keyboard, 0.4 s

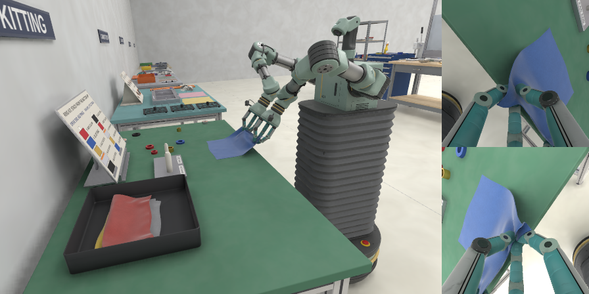R 108 425 1312, -58 81 -12, 79 59 17, 2, tips 0 -8 148, 7 6 148, -7 6 148. L 146 426 1154, -57 81 -13, -79 -59 -18, 0, tips 0 8 148, 6 -6 148, -5 -4 149. Base. Camera 481, -2 37 93, 100 5 0

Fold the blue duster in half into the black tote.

R> a11 r27 s2 i1 l2 z16 L> a11 r28 s2 i1 l1 z21
